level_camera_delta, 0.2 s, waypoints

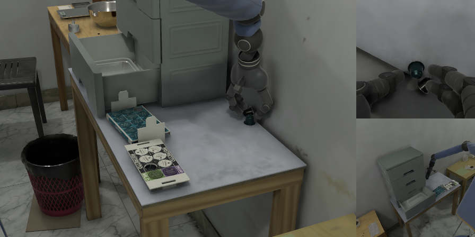R 217 659 1314, 11 96 27, -82 -7 57, 37, tips 0 -30 177, 15 29 178, -15 29 178. Base. Camera 695, 0 46 89, 100 0 0

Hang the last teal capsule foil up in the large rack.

R499505500500500500496t500504499i500498499m500497499 B500500500
